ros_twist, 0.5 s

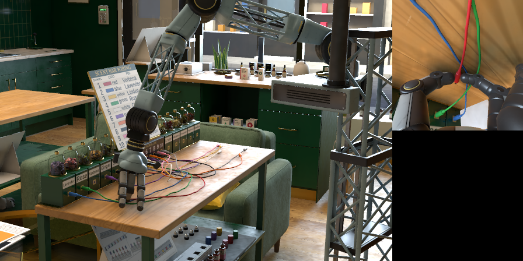R 465 654 885, 7 25 -97, -86 51 7, 11, tips 0 -18 157, 30 124 157, 0 16 160, -30 125 157. Base. Camera -1014 1937 1569, 65 -73 -22, -74 -67 2

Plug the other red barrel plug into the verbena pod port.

twist: {linear: {x: -0.002, y: -0.002, z: -0.008}, angular: {x: 0.00, y: 0.00, z: 0.00}}
gripper: {position: 0.011}
thumb: {thumb_x: 0.000, thumb_y: 0.000, thumb_z: 0.000}
index: {index_x: 0.000, index_y: 0.000, index_z: 0.000}
middle: {middle_x: 0.000, middle_y: 0.000, middle_z: -0.002}
ring: {ring_x: 0.000, ring_y: 0.000, ring_z: 0.000}
cmd_vel: {linear: {x: 0.000, y: 0.000}, angular: {z: 0.000}}
